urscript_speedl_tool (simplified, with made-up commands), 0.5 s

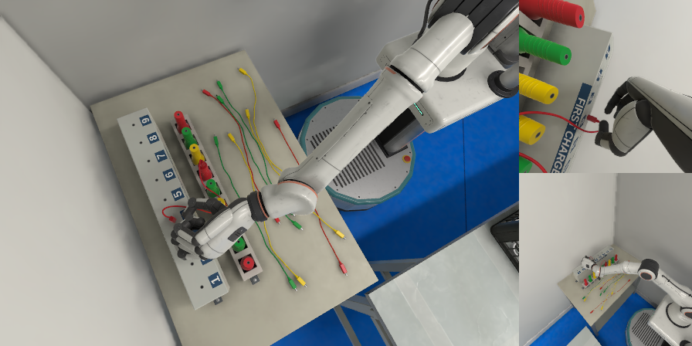R -140 699 106, -86 39 33, -35 2 -94, 7, tips 25 46 154, 25 88 157, 9 61 100, -14 59 87, -31 57 79. Base. Camera 891, 7 95 31, 100 -7 0

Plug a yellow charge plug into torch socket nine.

speedl(in_tool([-0.107, -0.141, 0.090, 0.01, 0.01, 0.05]), a=5)
rq_move(241)
set_thumb([0.000, 0.000, 0.000])
set_index([0.000, 0.000, 0.000])
set_middle([-0.001, 0.000, 0.006])
set_ring([0.000, 0.000, 0.006])
set_little([0.000, -0.002, 0.006])
set_base([0.000, 0.000, 0.000])
